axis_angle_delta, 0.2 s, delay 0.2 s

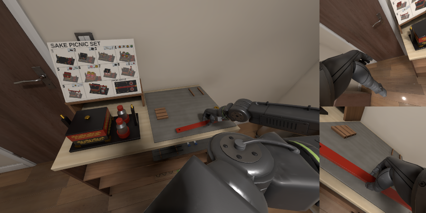R 218 -493 870, 6 12 -99, 89 -46 0, 11, tips 12 21 105, 13 54 106, 6 37 57, -8 34 52, -18 33 47. L 427 341 1163, 0 0 -100, -100 0 0, 81, tips 13 10 103, 18 -89 104, 3 -90 105, -11 -90 102, -24 -88 86. Base. Head -42 43. Camera 111 -56 1328, 54 -50 -68, -67 -74 0

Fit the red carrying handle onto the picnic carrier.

right position: 8.2 2.9 7.1; rotation: 0.04 -0.01 1.00 10.5; gripper: 0.0; thumb: 0.1 0.8 -0.2; index: 0.1 -0.7 -0.2; middle: 0.0 0.0 -0.1; ring: 0.0 0.1 -0.1; little: 0.0 0.1 -0.1
left position: 0.1 0.0 0.0; rotation: -0.69 0.72 -0.04 0.1
base: 0.0 0.0 0.0
head: 0.1 0.0
